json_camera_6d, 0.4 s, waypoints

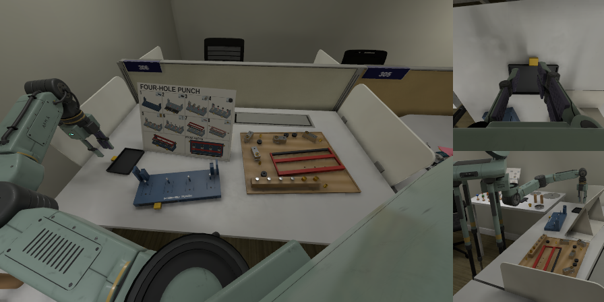R -510 -7 621, 1 67 74, 15 -74 66, 34. Base. Head -28 48. Camera 544, 0 -67 -74
{"arm": {"position": [-0.510, -0.007, 0.621], "rotation": [-0.988, -0.110, 0.109, 0.154, -0.737, 0.659], "gripper": 0.034}, "base": [0.000, 0.000, 0.000], "head": [-0.488, 0.838]}

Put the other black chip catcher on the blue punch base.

{"arm": {"position": [-0.523, -0.007, 0.642], "rotation": [-0.988, -0.118, 0.100, 0.155, -0.737, 0.658], "gripper": 0.034}, "base": [0.000, 0.000, 0.000], "head": [-0.488, 0.838]}
